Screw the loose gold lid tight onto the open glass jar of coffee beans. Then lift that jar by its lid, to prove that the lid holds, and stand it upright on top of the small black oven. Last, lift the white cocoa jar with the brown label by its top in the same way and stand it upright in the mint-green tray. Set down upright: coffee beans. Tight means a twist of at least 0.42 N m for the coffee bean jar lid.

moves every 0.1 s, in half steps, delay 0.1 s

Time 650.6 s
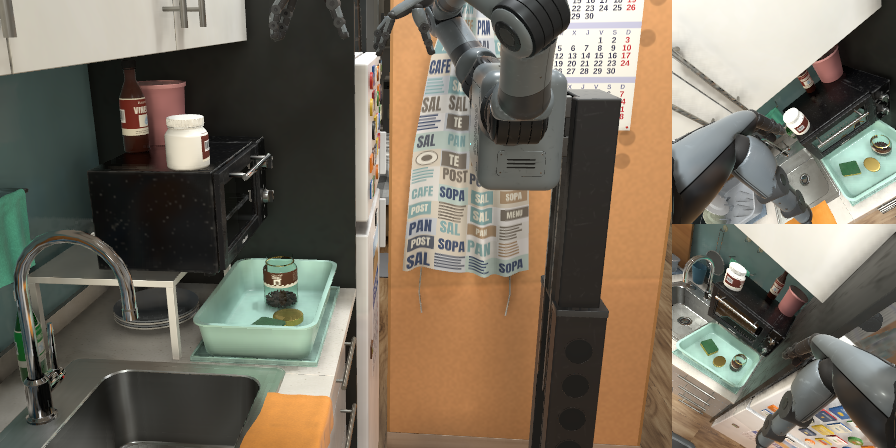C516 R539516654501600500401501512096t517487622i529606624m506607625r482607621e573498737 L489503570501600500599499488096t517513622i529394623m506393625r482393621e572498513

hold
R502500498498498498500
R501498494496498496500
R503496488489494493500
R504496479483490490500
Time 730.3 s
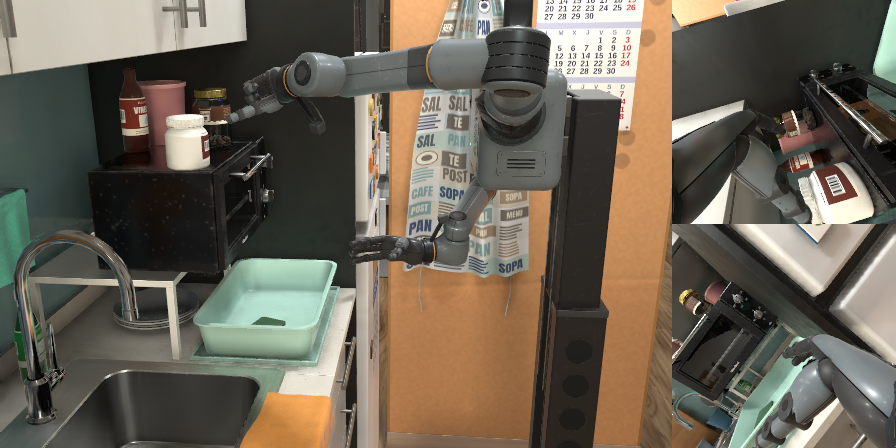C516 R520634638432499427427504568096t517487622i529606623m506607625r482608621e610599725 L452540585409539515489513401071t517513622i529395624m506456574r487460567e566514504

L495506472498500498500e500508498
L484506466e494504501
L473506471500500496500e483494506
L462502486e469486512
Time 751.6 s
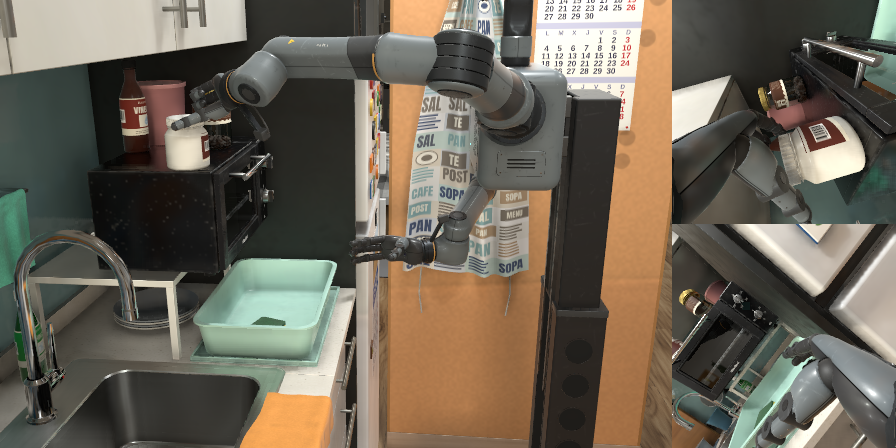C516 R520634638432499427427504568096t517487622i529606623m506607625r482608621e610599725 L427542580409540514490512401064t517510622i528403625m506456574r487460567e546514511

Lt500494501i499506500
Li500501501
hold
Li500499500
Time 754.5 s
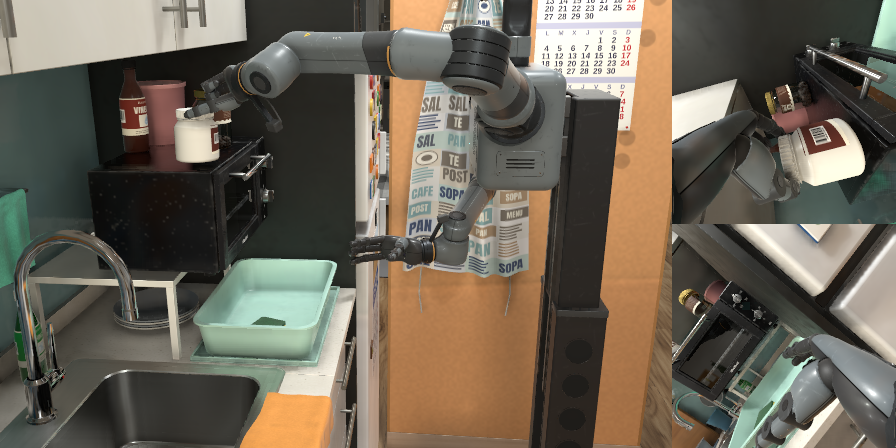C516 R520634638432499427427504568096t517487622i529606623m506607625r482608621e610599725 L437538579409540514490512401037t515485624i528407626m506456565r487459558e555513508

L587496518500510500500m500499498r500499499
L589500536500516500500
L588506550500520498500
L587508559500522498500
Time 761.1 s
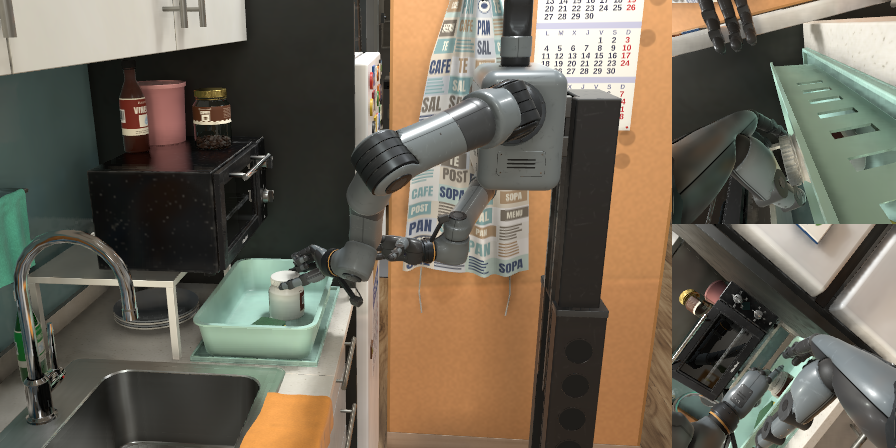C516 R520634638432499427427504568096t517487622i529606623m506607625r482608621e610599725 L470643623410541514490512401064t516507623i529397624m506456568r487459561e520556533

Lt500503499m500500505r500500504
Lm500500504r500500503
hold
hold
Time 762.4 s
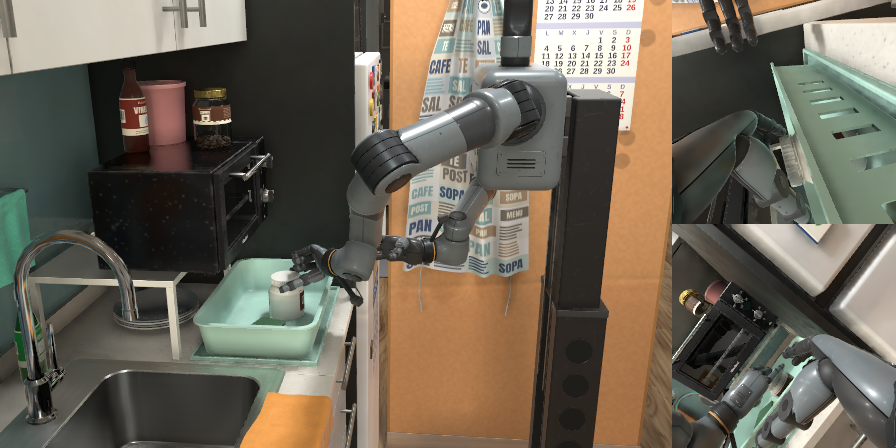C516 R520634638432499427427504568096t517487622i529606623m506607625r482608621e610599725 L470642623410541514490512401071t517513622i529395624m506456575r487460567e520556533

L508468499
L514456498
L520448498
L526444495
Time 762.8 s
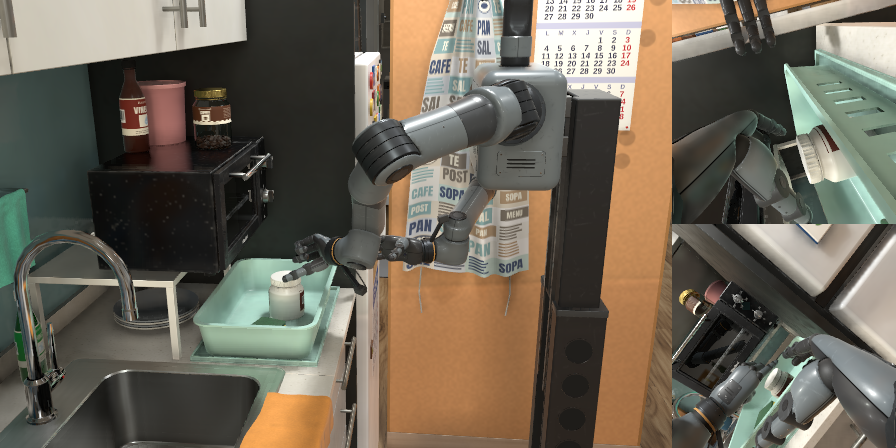C516 R520634638432499427427504568096t517487622i529606623m506607625r482608621e610599725 L473635623410541514490512401071t517513622i529395624m506456575r487460567e520551531

L532440494
L536438494
L540436494
L540440494
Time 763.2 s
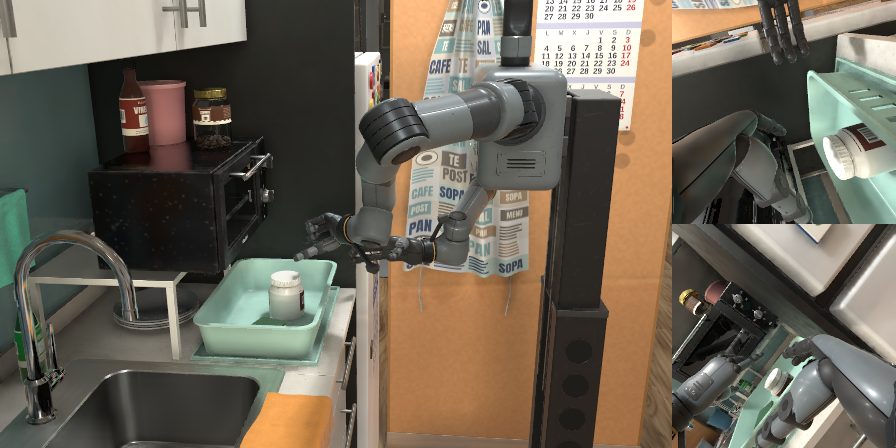C516 R520634638432499427427504568096t517487622i529606623m506607625r482608621e610599725 L481620621410541514490512401071t517513622i529395624m506456575r487460567e524540524

L536448496
L526464497
L516476498
L508488499
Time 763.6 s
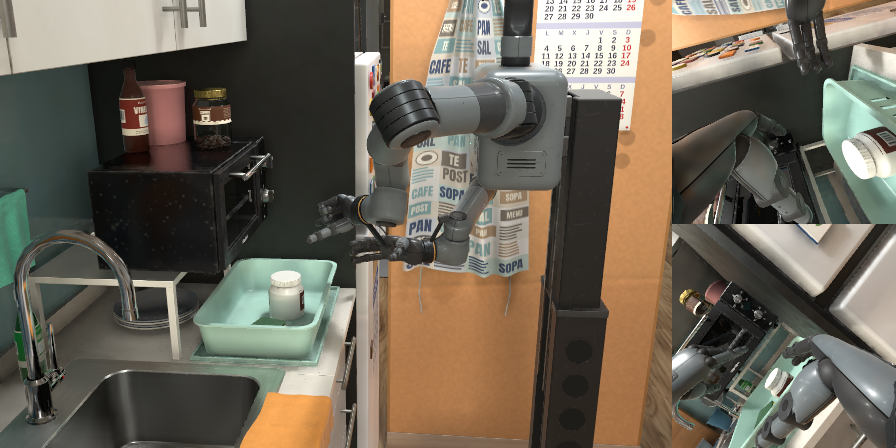C516 R520634638432499427427503568096t517487622i529606623m506607625r482608621e610599725 L487611620410541514490512401071t517513622i529395624m506456575r487460567e527534521

hold
hold
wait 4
L498500500
hold
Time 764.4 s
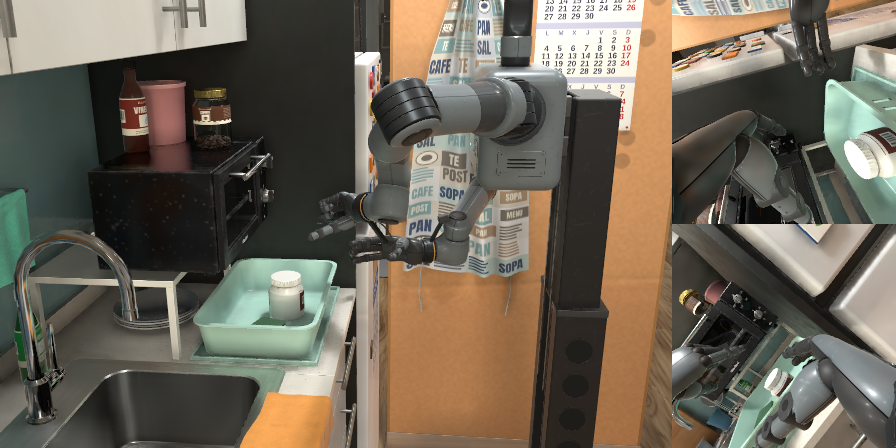C516 R520634638432499427427504568096t517487622i529606623m506607625r482608621e610599725 L488611620410541514490512401071t517513622i529395624m506456575r487460567e527533521

L500500500
hold
hold
hold
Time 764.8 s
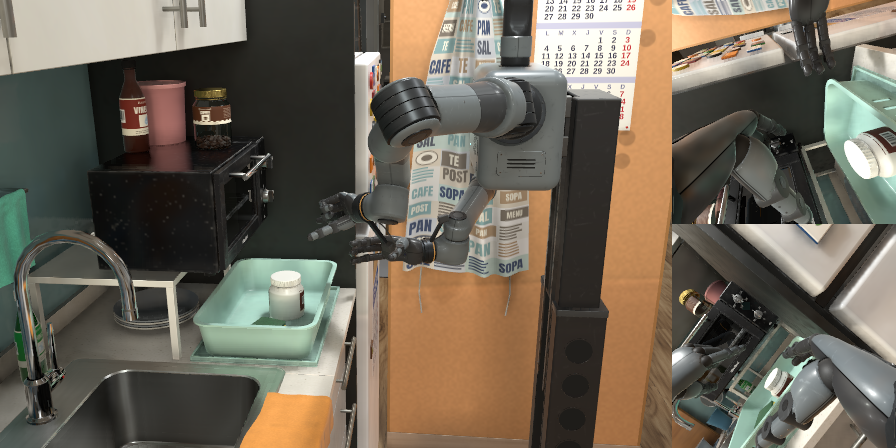C516 R520634638432499427427504568096t517487622i529606623m506607625r482608621e610599725 L487611620410541514490512401071t517513622i529395624m506456575r487460567e527533521

hold
hold
hold
hold
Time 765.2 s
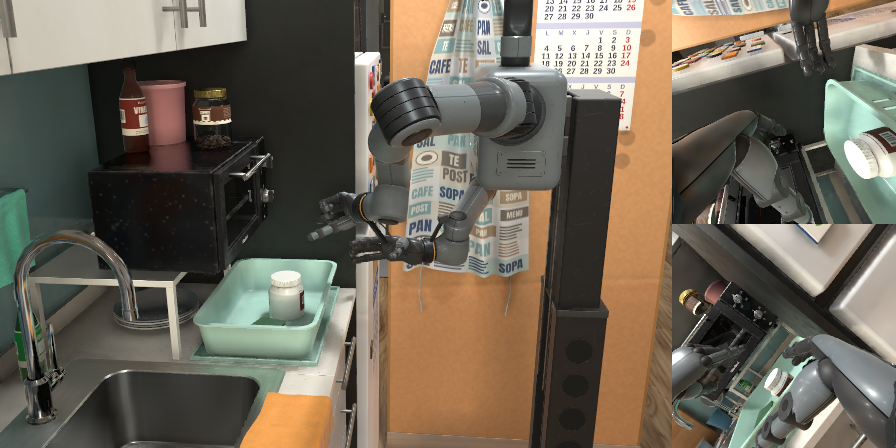C516 R520634638432499427427504568096t517487622i529606623m506607625r482608621e610599725 L487611620410541514490512401071t517513622i529395624m506456575r487460567e527533521

hold
hold
hold
hold
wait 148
done
